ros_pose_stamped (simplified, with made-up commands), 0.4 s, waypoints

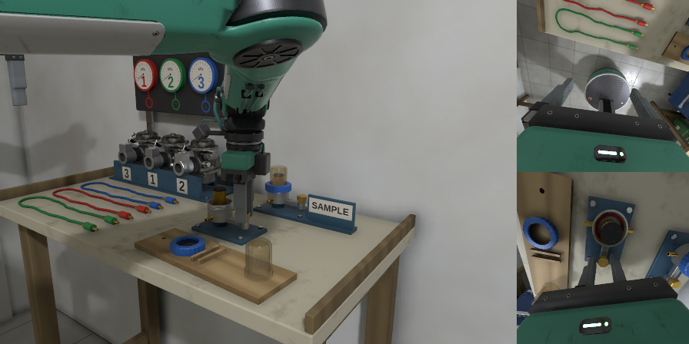R 722 -219 46, 0 0 -100, 96 26 0, 27. L 511 156 253, -1 -1 -100, 0 -100 1, 110. Camera 139 -613 296, 82 51 -24, 53 -85 0
right_pose: {position: {x: 0.7224, y: -0.2189, z: 0.0462}, orientation: {x: -0.607, y: -0.795, z: 0.000, w: 0.003}}
right_gripper: {position: 0.0271}
left_pose: {position: {x: 0.5112, y: 0.1559, z: 0.2532}, orientation: {x: 1.000, y: 0.000, z: -0.004, w: 0.003}}
left_gripper: {position: 0.1100}

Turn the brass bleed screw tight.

right_pose: {position: {x: 0.7224, y: -0.2189, z: 0.0466}, orientation: {x: -0.196, y: -0.981, z: 0.002, w: 0.003}}
left_pose: {position: {x: 0.5115, y: 0.1558, z: 0.2532}, orientation: {x: 1.000, y: 0.000, z: -0.004, w: 0.003}}
